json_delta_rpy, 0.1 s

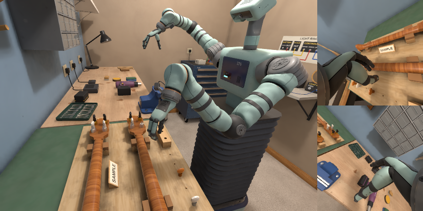R 465 -314 357, 0 0 -100, 100 0 0, 81, tips 13 -10 103, 18 89 104, 3 90 105. L 579 276 134, 0 -1 -100, -70 -71 1, 22, tips 13 -22 104, 20 -57 105, 5 -56 105. Base. Camera 697 663 423, -26 -87 -42, -96 27 6

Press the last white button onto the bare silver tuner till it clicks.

{"right": {"position": {"x": 0.1, "y": 0.3, "z": 0.1}}, "left": {"position": {"x": -8.2, "y": 20.7, "z": -4.2}, "rotation": {"roll": 0.0, "pitch": -0.2, "yaw": 6.2}}}
